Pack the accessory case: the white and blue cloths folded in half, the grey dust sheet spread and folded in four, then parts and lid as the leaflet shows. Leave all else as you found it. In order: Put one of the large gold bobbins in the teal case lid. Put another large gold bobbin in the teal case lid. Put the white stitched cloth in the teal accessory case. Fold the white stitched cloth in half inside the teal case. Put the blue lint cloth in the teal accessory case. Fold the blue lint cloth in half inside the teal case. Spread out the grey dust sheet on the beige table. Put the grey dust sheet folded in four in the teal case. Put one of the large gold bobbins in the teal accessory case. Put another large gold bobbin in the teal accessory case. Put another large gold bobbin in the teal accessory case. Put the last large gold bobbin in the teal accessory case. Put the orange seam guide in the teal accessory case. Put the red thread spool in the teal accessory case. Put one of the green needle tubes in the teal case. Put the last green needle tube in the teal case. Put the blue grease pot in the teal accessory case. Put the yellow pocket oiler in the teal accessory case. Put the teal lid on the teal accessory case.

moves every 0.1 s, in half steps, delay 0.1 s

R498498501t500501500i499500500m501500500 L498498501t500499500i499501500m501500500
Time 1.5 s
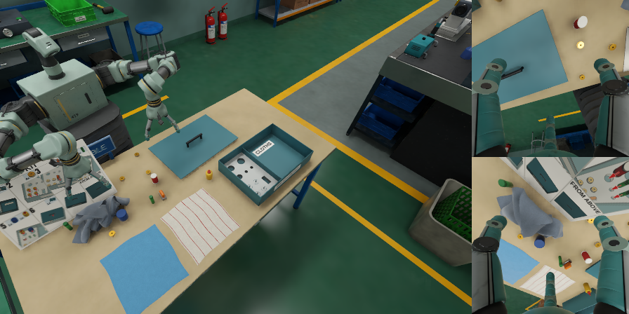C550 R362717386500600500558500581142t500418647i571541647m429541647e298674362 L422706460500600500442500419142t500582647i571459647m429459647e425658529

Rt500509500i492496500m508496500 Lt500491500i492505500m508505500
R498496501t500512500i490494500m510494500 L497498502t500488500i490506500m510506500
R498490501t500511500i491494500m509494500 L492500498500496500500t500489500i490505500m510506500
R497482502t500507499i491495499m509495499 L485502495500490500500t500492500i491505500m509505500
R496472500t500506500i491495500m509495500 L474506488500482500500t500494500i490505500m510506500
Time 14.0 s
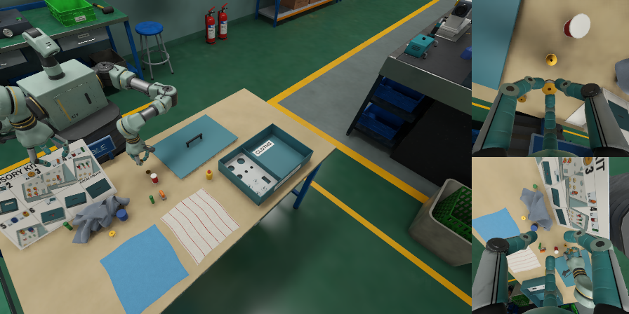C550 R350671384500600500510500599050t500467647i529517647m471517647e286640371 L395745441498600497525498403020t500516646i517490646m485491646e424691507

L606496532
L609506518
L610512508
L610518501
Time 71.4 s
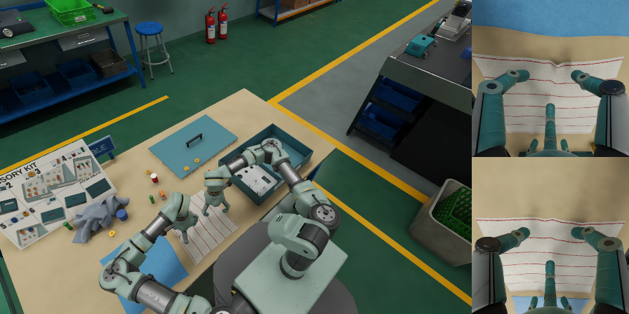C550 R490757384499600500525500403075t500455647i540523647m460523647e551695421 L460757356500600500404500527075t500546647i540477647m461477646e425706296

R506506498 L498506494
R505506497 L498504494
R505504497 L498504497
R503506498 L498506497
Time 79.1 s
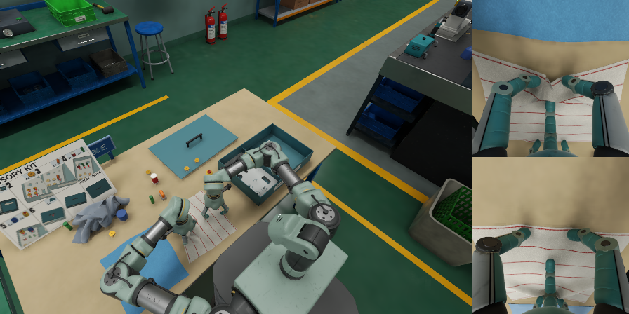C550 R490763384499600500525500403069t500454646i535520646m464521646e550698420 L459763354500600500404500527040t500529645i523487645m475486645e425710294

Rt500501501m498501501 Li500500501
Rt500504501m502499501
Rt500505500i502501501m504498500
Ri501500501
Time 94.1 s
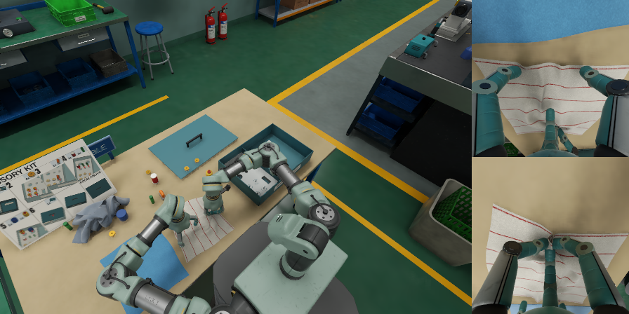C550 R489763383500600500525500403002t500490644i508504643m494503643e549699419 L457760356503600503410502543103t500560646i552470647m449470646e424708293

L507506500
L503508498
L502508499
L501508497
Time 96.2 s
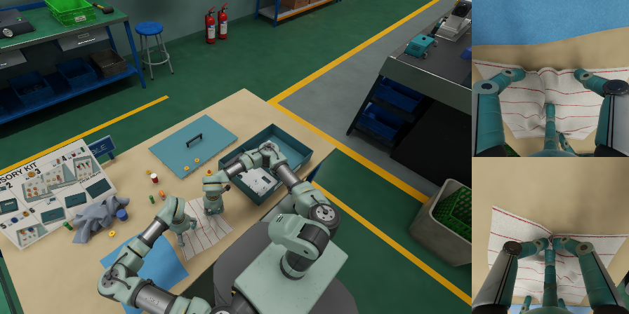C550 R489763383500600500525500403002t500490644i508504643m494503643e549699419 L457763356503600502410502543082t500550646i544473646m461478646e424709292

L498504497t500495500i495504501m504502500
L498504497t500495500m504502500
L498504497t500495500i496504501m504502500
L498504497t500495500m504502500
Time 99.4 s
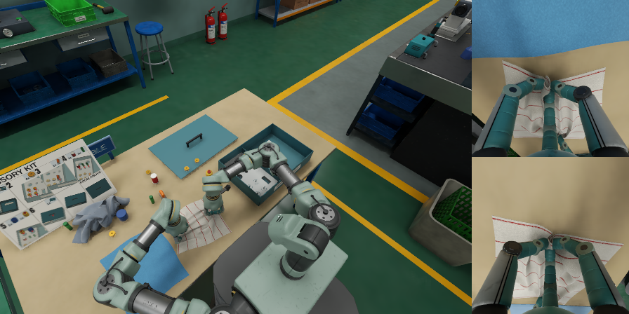C550 R489763383500600500525500403002t500490644i508504643m494503643e549699419 L454763354503600503410502543008t500509647i514491647m492494647e423709288

Li496503500
Lt500492496i492505495m510507494
Lt500481489i480513485m523514482
Lt500472481i470518473m533520469
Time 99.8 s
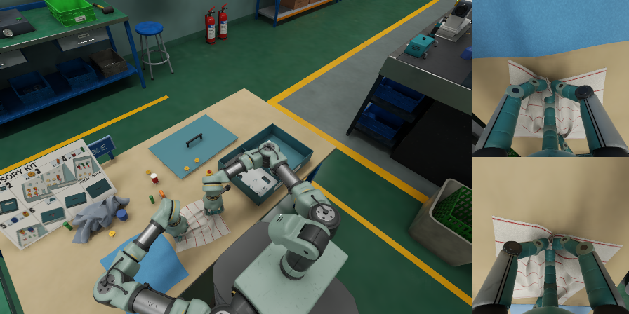C550 R489763383500600500525500403002t500490644i508504643m493503643e549699419 L454763354503600503410502543004t500509646i510493646m493494647e423709288

Lt500472480i470519473m533521468
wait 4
R502498499 L501502497
R503494501 L501498497
R503488501 L500492496
R503482501 L500486496
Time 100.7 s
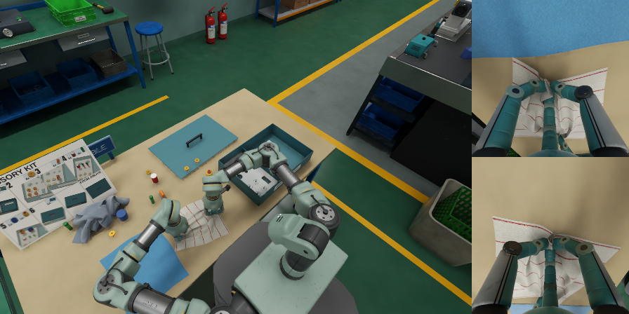C550 R489763383500600500525500403002t500490644i508504643m494503643e549699419 L454763354504600503410502543002t500508646i509493645m494494646e423709288

R503476501 L500478496
R504472502 L502472496
R502468503 L502468496
R502468503 L502468496
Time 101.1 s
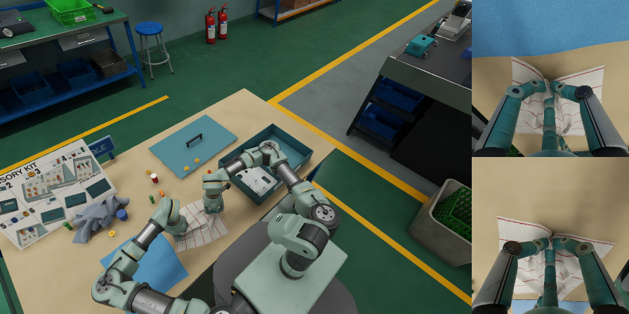C550 R489760383500600500525500403002t500490644i508504643m493503643e549697420 L454760353503600503410502543002t500508646i509493645m494495646e422707288

R502468503 L500468496
R504464502 L500464496
R504458502 L500460496500498500500
R505452504 L500452496498496501500
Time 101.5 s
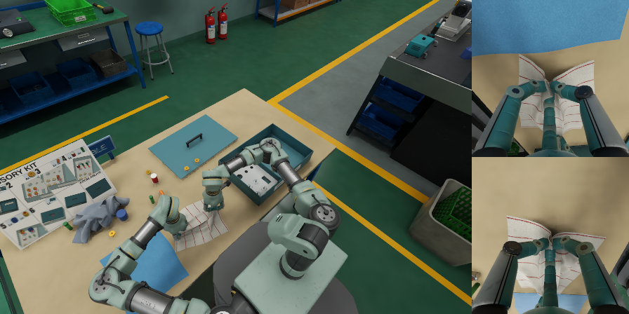C550 R489754384499600500525500403002t500490644i508504643m493503643e549694420 L454754353503600503410502543002t500508646i509493645m494495646e422704288

R505448504 L500448493498494501500
R505444504 L500442493498492501500
R505444504 L500442493498492501500
R506442506 L498440494498492501500
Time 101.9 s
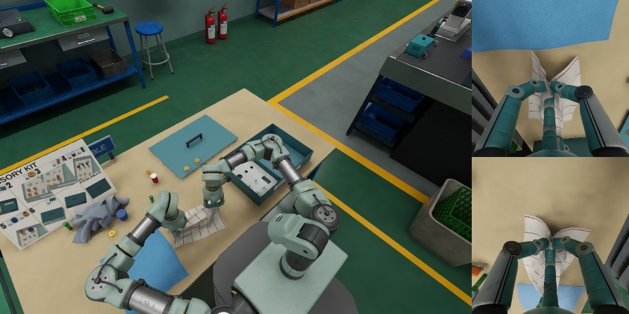C550 R489746384499600500525500403002t500490644i508504643m493503643e549688421 L454746353503600503408502540002t500508646i509493645m494494646e421699289

R506442506 L498442494497492502500
R506442506 L498440494497492502500
R506442506 L498442494497492502500
R507442507 L499440491497492502500
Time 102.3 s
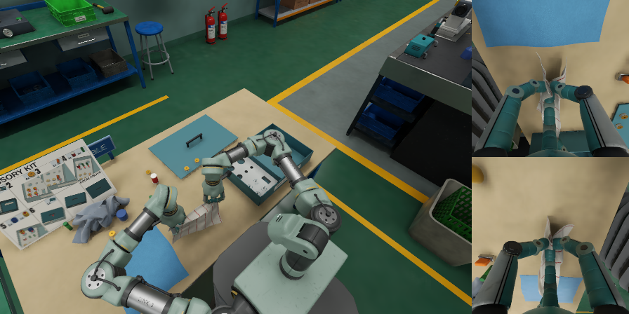C550 R489737384499600500526500403002t500490644i508504643m493504643e550682421 L454737352502600502407502536002t500508646i509493645m494494646e420692290

R507442507 L497442492498492504500
R507442507 L496440490497490502500
R507442507 L496442490497490502500
R507444507m528484475 L496442490498490501500e502466503
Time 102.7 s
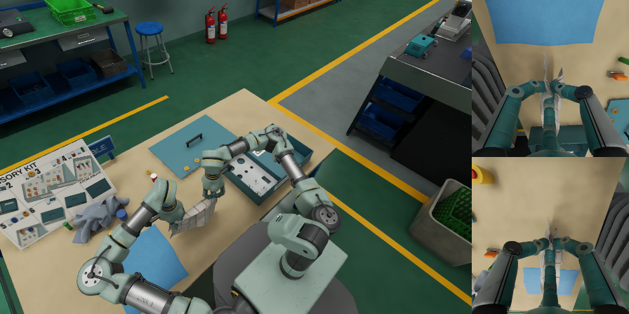C550 R489727385499600500526500403002t500490644i507505643m493504643e550676420 L454727352501600501405501532002t500508646i509493645m494494646e420686291

R507446507 L496444490497492502500e502468503
R510454508 L496452490497492502500
R510462508 L496462490
R509476506 L497476492t500473481
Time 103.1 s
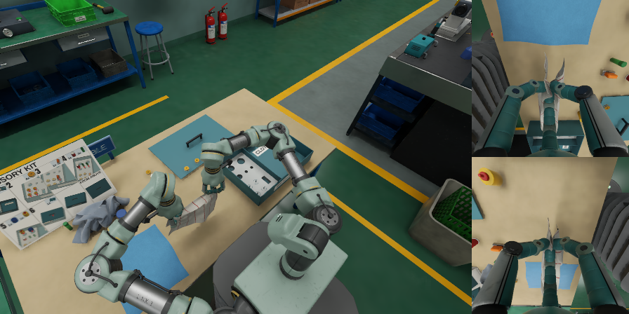C550 R489719385499600499526500403002t500490644i507505643m492504644e550669420 L454719351501600501404501528002t500508646i508492645m494494646e421680292

R509486506 L497486492
hold
hold
hold
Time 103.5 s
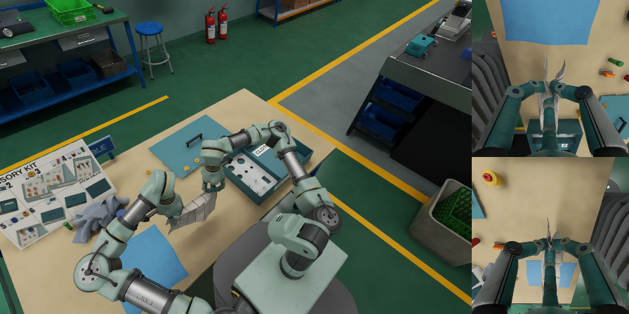C550 R489717385499600499526500403002t500490643i506505643m492504644e551667419 L454717351501600500404501528002t500508646i508492645m494494646e421678292

hold
hold
hold
hold
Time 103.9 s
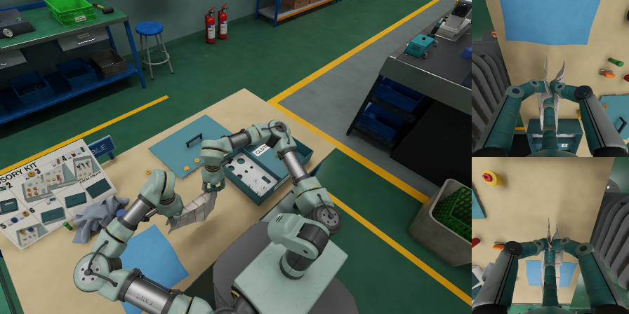C550 R489717385499600499526500403002t500490643i506505643m492504644e551667419 L454717351501600500404501528002t500508646i508492645m494494646e421678292

hold
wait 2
L496496493
R509496506
R508490505 L498488494
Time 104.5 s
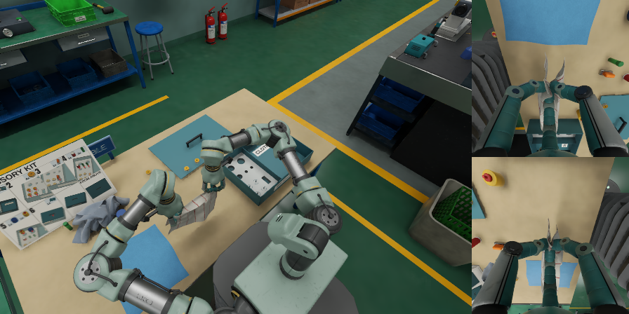C550 R489717385499600499526500403002t500490643i506505643m492504644e551667419 L454717351501600500404501528002t500508646i508492645m494494646e421678292

R508482505 L501482497
R508472505 L503472501
R508466505502504496500 L505466504498500501500
R510464501501508497500 L504464510498506501500
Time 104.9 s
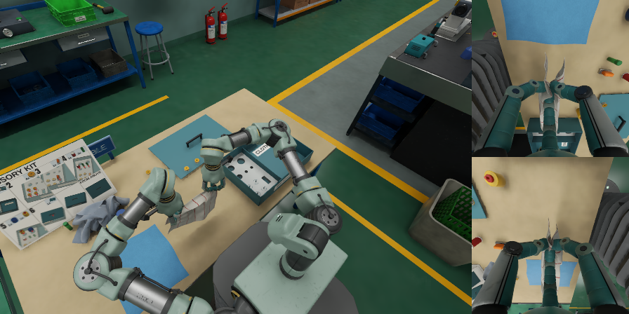C550 R489714386499600499526500403002t500490643i506505643m492504644e551666419 L454714352501600500404501528002t500508646i508492645m494494646e422676293

R515466498502514499500 L501464513498512501500
R522472493502522499500 L498472520498520501500
R527476490502530499500 L497476525501526502500
R529482486502534499500 L495482529501532502500
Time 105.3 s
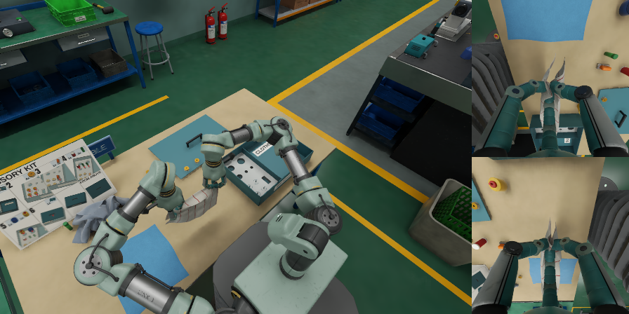C550 R491709385499600500520500402001t500490643i506505643m492504644e552662419 L455709354501600500406501533002t500508646i508492645m494494646e423671295

R529482486500536500500 L494482532501534502500
R528484484500536500500 L494484532500536500500
R527484483499538498500 L495482534500536500500
R526484481499538498500 L497484535500536500500
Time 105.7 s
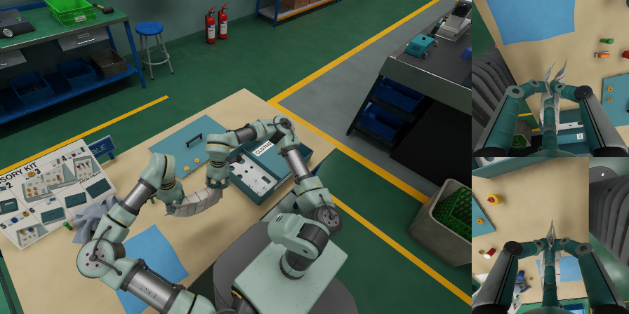C550 R495706383499600500500500400001t500490643i506505643m492503644e554662419 L454706359500600500413500550002t500508646i508492645m494494646e425667298

R526484481499538498500 L498484534501536502500
R525484479500536500500 L499484536501536502500
R525484479502536499500 L500484538501536502500
R522484479502536499500 L503482538500536500500
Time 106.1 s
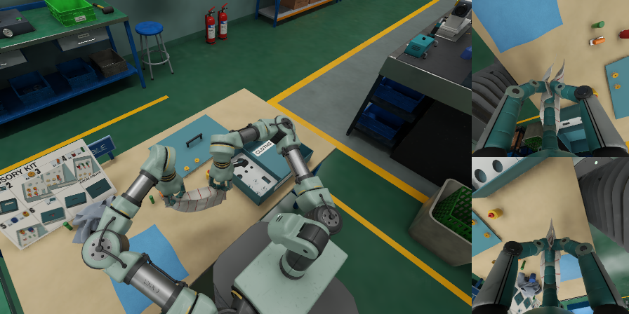C550 R499704380499600500479500402001t500490643i506505643m492503643e554662419 L454704366501600500426501567002t500508646i508492645m494494646e428663303

R519484478499538498500 L503482538501536502500
R517486478499538498500 L505484537501538502500
R517488478499538498500 L506486539501538502500
R517490478500536500500 L508490538501536502500
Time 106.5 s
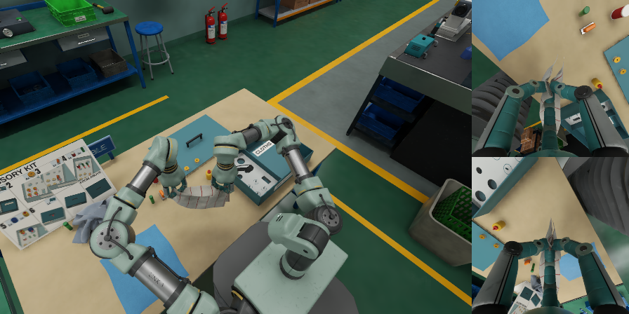C550 R501702377500600500459500409001t500490643i506505643m492503644e554661419 L455702372501600500441501581002t500507646i508492645m494495646e433659307

R514492477500536500500 L509492540501536502500
R511494476500536500500 L510494538501536502500
R509498477501536497500 L512496537501536502500
R509498477501536497500 L512498537502536499500
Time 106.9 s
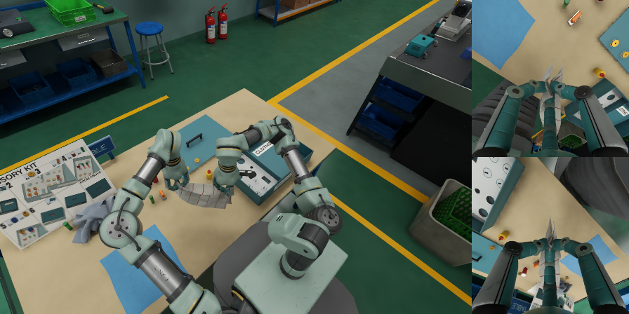C550 R503700374499600500441500419001t500490643i506505643m492503644e552662419 L456700379500600499460501592002t500507646i508492645m494495646e437656313

R507498477499538498500e481518496 L515498538502536499500
R507498477500538500500e477520493 L516498537501536502500
R504498476500538500500e478520495 L519498538501536502500
R503498479499536498500e480514494 L521498536501536502500
